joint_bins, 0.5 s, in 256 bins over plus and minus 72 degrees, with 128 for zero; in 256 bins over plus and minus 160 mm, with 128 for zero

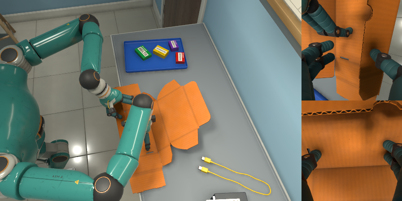R joints 122 54 -78 92 97 -89 -27, 555 -92 19, 2 1 -100, -2 100 1, 105, tips 0 -61 146, 12 59 147, -12 63 146. L joints 123 51 -72 122 -111 86 -80, 502 -1 67, 49 -16 -86, -87 -4 -49, 59, tips 0 39 145, 12 -37 146, -12 -37 146. Torso joints 309. Base. Camera 466 -568 991, 13 54 -83, 98 -21 1

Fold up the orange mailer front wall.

128 128 128 128 128 128 128 218 128 125 128 128 131 127 128 128 128 122 132 133 149 130 130 145 103 128 128 129 128 128 128 128 128 128 129 128 128 128
